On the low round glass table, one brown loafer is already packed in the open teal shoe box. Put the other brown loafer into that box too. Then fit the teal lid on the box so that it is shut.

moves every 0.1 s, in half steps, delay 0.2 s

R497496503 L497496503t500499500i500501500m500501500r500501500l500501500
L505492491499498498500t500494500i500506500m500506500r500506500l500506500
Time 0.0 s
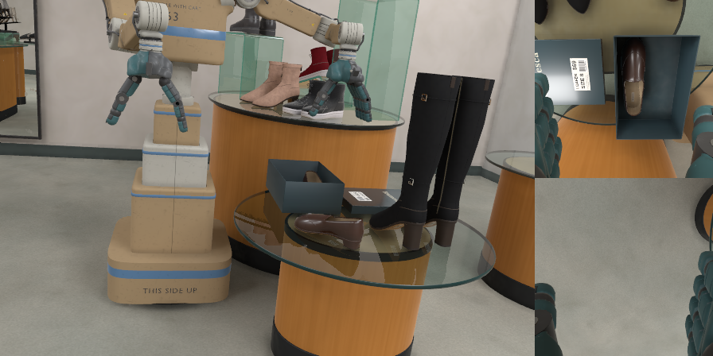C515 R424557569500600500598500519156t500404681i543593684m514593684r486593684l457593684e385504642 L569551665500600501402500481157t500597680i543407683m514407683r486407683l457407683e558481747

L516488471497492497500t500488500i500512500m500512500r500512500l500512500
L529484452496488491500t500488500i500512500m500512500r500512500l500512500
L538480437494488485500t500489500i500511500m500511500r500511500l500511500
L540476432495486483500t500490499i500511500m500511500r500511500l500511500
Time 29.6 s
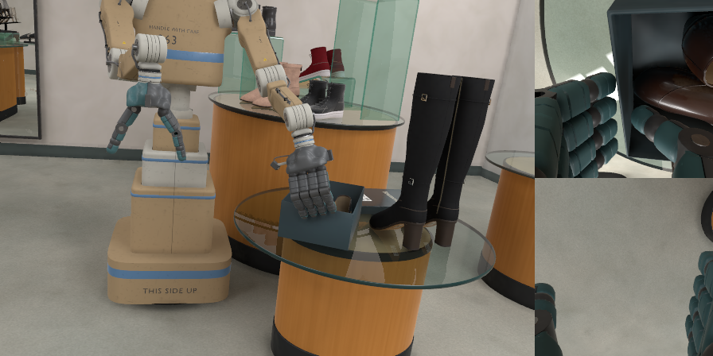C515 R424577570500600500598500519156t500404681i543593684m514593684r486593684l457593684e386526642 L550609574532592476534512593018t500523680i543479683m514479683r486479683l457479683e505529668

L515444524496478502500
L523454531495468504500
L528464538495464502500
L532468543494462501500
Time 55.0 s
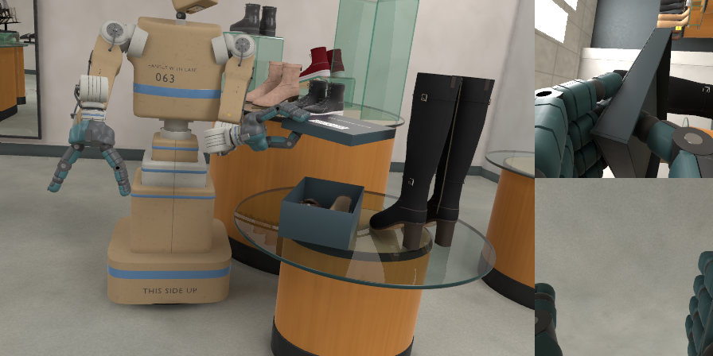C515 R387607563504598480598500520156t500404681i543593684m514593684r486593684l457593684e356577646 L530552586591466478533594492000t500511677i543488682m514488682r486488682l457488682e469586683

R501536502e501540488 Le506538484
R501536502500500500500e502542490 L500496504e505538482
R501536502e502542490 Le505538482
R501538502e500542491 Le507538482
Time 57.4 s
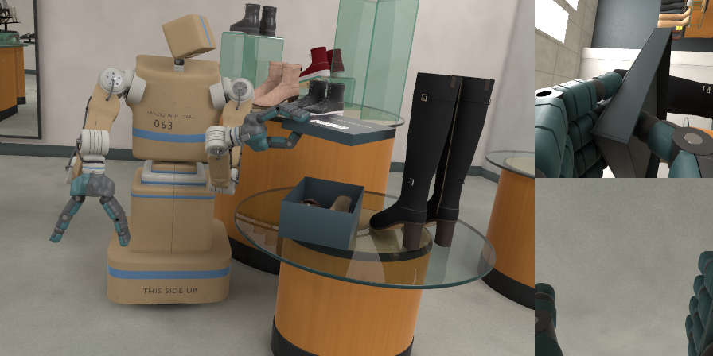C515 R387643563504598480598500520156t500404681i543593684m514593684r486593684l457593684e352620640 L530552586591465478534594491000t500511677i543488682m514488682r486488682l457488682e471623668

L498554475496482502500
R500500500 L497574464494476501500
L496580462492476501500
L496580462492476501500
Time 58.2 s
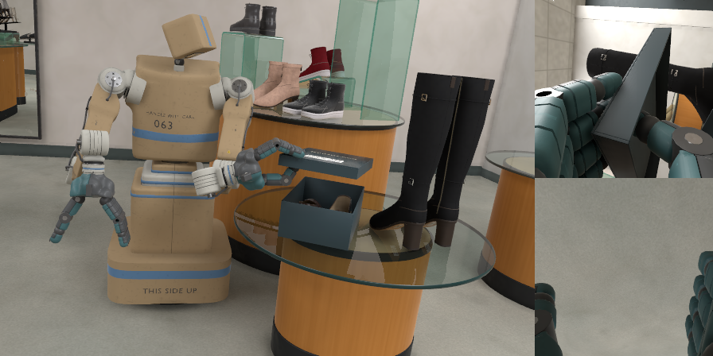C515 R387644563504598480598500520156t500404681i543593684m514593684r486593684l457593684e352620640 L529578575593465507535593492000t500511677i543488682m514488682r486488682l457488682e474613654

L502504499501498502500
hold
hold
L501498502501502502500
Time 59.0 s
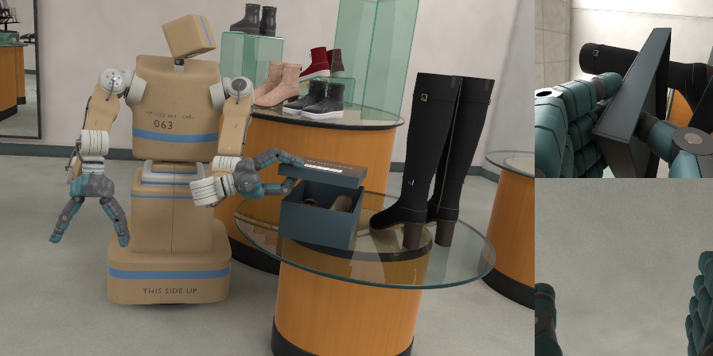C515 R387644563504598480598500520156t500404681i543593684m514593684r486593684l457593684e352620640 L529583573594467511534594493000t500511677i543488682m514488682r486488682l457488682e475608648

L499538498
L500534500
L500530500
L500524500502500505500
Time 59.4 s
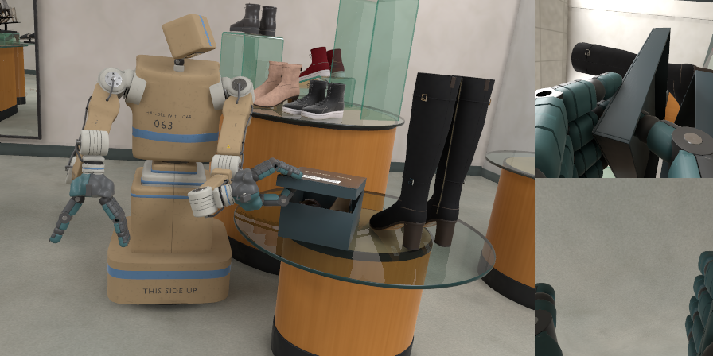C515 R387644563504598480598500520156t500404681i543593684m514593684r486593684l457593684e352620640 L528590572594467511534594491000t500511677i543488682m514488682r486488682l457488682e474607647

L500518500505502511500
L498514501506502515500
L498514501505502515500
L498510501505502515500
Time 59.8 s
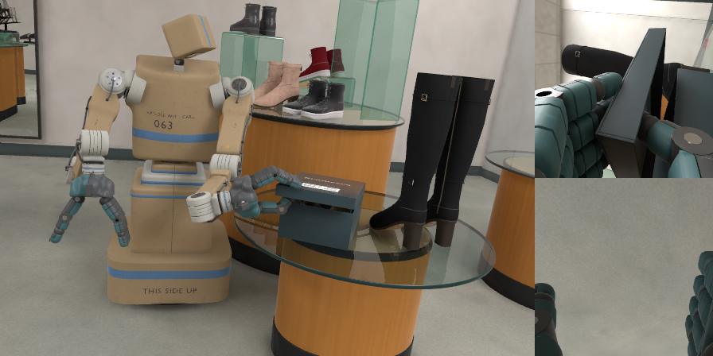C515 R387644563504598480598500520156t500404681i543593684m514593684r486593684l457593684e352620640 L528597571595472510529596493000t500511677i543488682m514488682r486488682l457488682e473606647

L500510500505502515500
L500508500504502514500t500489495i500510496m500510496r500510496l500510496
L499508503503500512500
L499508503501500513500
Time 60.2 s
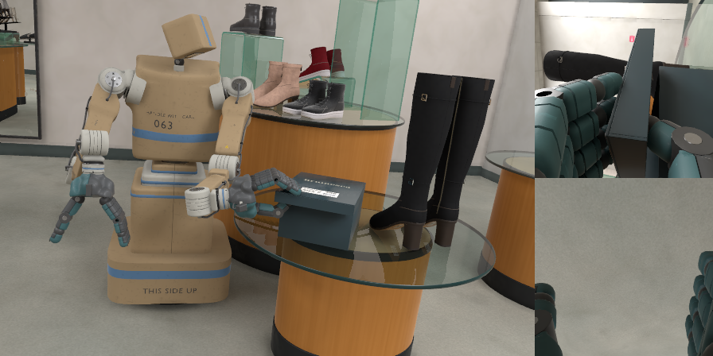C515 R387644563504598480598500520156t500404681i543593684m514593684r486593684l457593684e352620640 L528601570598483508517598497000t500511677i543488682m514488682r486488682l457488682e472607648

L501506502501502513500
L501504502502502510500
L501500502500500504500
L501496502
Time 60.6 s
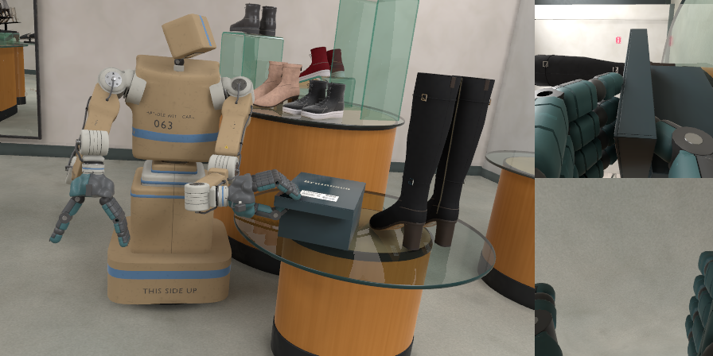C515 R387644563504598480598500520156t500404681i543593684m514593684r486593684l457593684e352620640 L528603570599492507508600500000t500512678i543489682m514489682r486489682l457489682e471607648

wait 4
L502498504
Lt500487495i500508497m500508497r500508497l500508497
hold
L502496504
hold
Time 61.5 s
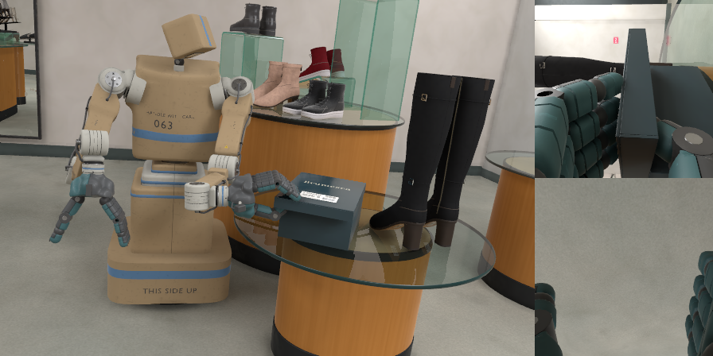C515 R387644563504598480598500520156t500404681i543593684m514593684r486593684l457593684e352620640 L528604570599492507508600500000t500512678i543489682m514489682r486489682l457489682e471607648

hold
L500496504496500502500
hold
L499496503496498502500
L499498503
L500496504
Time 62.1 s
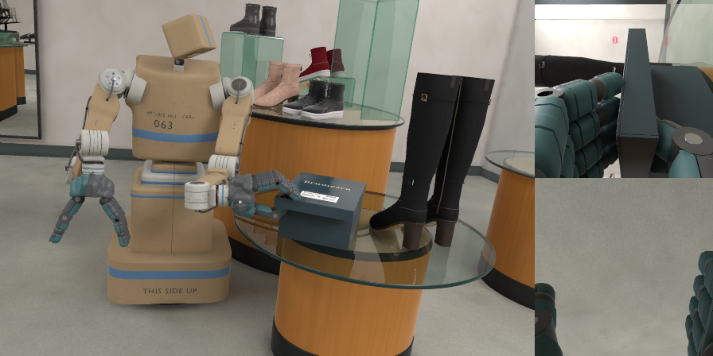C515 R387644563504598480598500520156t500404681i543593684m514593684r486593684l457593684e352620640 L528603570599493507507600499000t500512678i543489682m514489682r486489682l457489682e471607648

hold
hold
L498496501
L497496497498498501500
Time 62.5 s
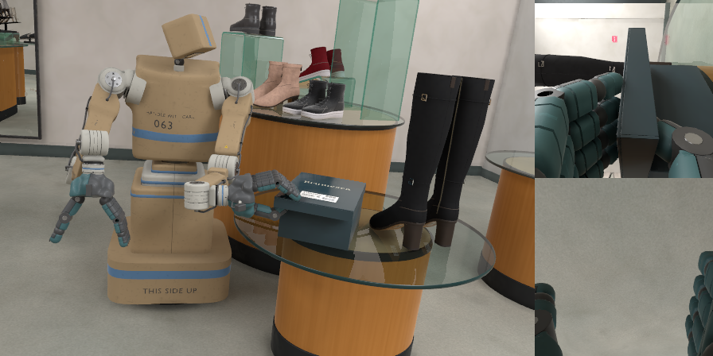C515 R387644563504598480598500520156t500404681i543593684m514593684r486593684l457593684e352620640 L528604570599493508507600499000t500512678i543489682m514489682r486489682l457489682e471607648

L496498495t500486494i500509496m500509496r500509496l500509496
L498500496501498502500
L499504498
L501510502502500504500
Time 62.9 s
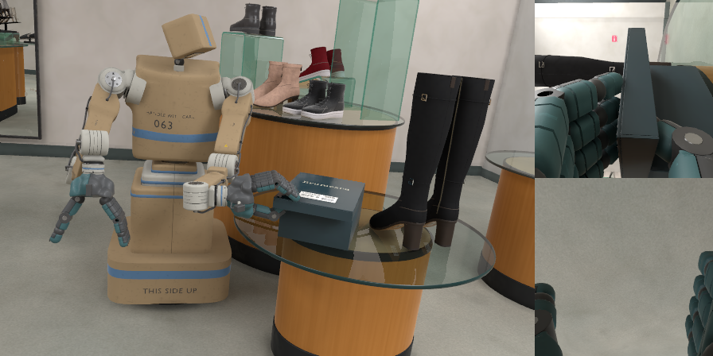C515 R387644563504598480598500520156t500404681i543593684m514593684r486593684l457593684e352620640 L527604569599493508507600499000t500512678i543489682m514489682r486489682l457489682e471606646

L500514504502500505500
L500516504502500505500
L501516506504500505500
L501518508504498505500
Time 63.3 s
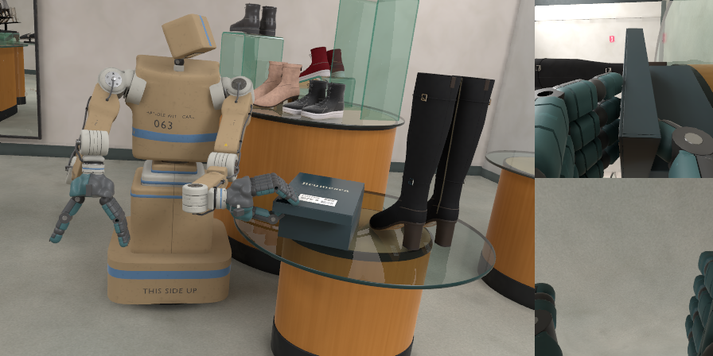C515 R387644563504598480598500520156t500404681i543593684m514593684r486593684l457593684e352620640 L527606568600495508505600502000t500512678i543489682m514489682r486489682l457489682e471605645

L503518507503498507500
L503516507503500507500
L503510507
hold
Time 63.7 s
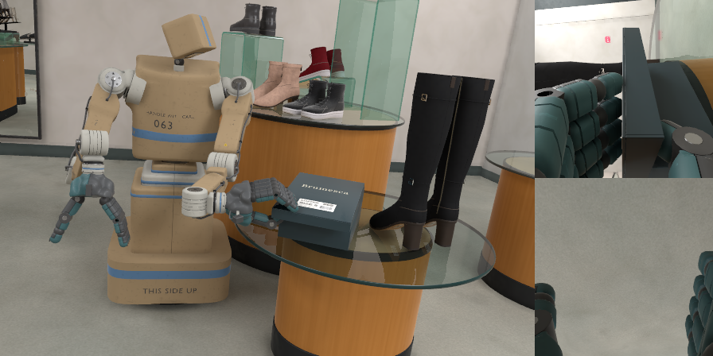C515 R387644563504598480598500520156t500404681i543593684m514593684r486593684l457593684e352620640 L527611569600498509502600508000t500512678i543489682m514489682r486489682l457489682e471605646

L502500504
hold
L502500504498500505500t500489495i500507497m500507497r500507497l500507497
L502502504t500496499i500502499m500502499r500502499l500502499
Lt500501500i500499500m500499500r500499500l500499500
L502504504t500502500i500499500m500499500r500499500l500499500
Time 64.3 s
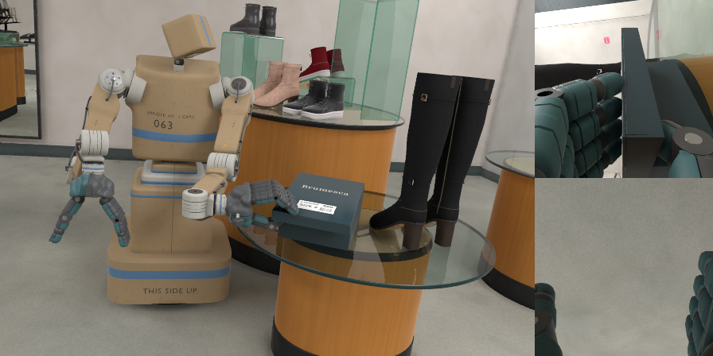C515 R387644563504598480598500520156t500404681i543593684m514593684r486593684l457593684e352620640 L527612569600498508502599510000t500512678i543489682m514489682r486489683l457489683e471605646

L502506504t500502500i500499500m500499500r500499500l500499500
L502506504t500503500i500499500m500499500r500499500l500499500
L502506504t500507500i500495499m500495499r500495499l500495499
L504506505t500515501i500490499m500490499r500490499l500490499
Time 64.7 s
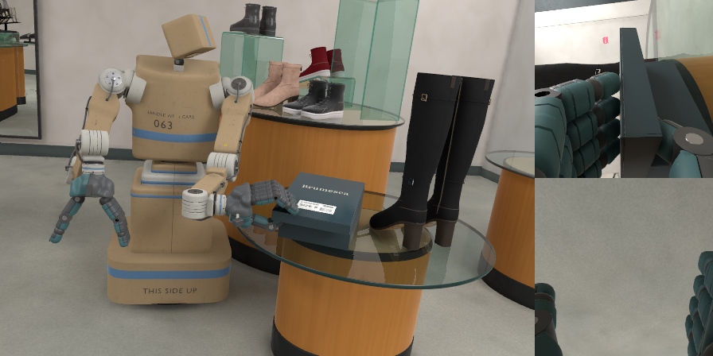C515 R387644563504598480598500520156t500404681i543593684m514593684r486593684l457593684e352620640 L527613569600498508501600510003t500514678i543485683m514485683r486485683l457485683e471605646

L504506505t500520502i500485500m500488499r500488499l500488499
L502504504t500522502i500483500m500478499r500477499l500477499
L501500502i500486501m500485500r500482500l500479499
L501498502m500491501r500490501l500489501
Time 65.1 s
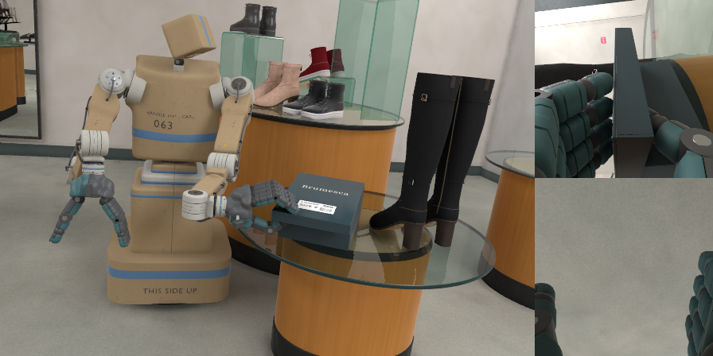C515 R387644563504598480598500520156t500404681i543593684m514593684r486593684l457593684e352620640 L527615569600500509500600510023t500524679i543476683m514476683r486476683l457476683e471605646

L502500504r500498501l500498501
L501500502
L498500496500502500500t500503500r500501500l500501500
L493498484500508500500t500502500m500501500
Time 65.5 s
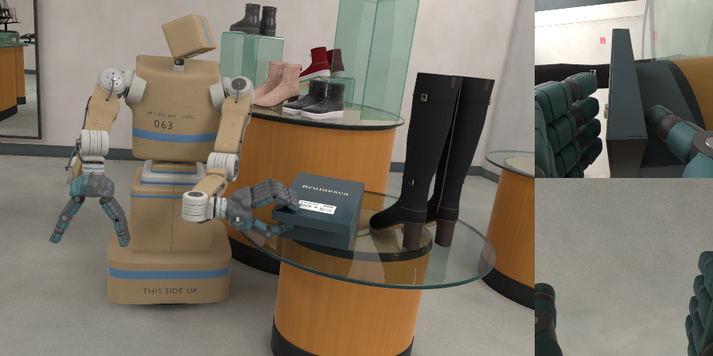C515 R387644563504598480598500520156t500404681i543593684m514593684r486593684l457593684e352620640 L527616569600500508500600509053t500539680i543460683m514460683r486460683l457460683e471605646

L488496468500514500500
L486494458500518500500
L486496458500520500500
L486496458498520501500
